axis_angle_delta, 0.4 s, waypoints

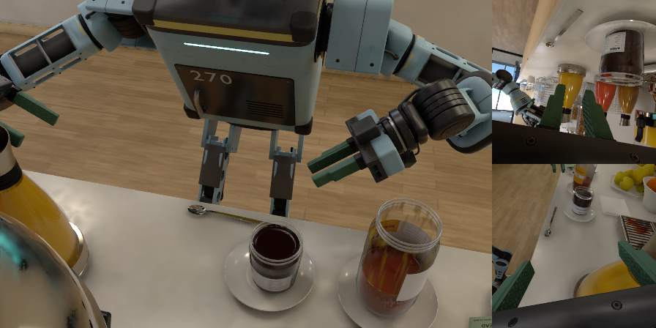R 481 -224 217, 3 88 -48, 90 18 39, 110. L 402 217 145, 33 -80 -50, 94 35 5, 24. Camera 961 233 665, -72 -17 -68, -24 97 0

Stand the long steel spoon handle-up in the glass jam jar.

right position: 0.0 0.0 0.0
left position: 0.9 -6.2 -9.3; rotation: 0.44 0.27 -0.86 14.6
